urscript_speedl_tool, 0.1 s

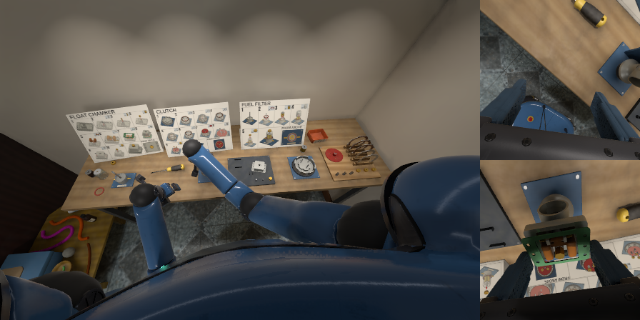R -192 710 456, -3 93 37, -100 0 -9, 83. L -325 690 258, -11 93 36, 80 -13 58, 94. Base. Camera 864, 0 84 54, 100 0 0

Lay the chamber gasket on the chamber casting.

speedl(in_tool([0.007, 0.001, 0.023, -0.01, 0.00, 0.04]), a=5) # right
rq_move(57) # right
speedl(in_tool([0.000, 0.000, 0.000, 0.00, 0.00, 0.00]), a=5) # left
rq_move(0) # left
set_base([0.000, 0.000, 0.00])
